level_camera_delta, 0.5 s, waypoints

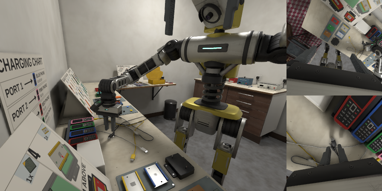R -155 329 554, 0 100 0, -97 0 24, 23. L 104 -67 294, 0 100 0, -73 0 68, 110. Base. Camera 380, 1 28 96, 100 -2 0

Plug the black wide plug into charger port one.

R499516494497497490500 L500500500 B500500500
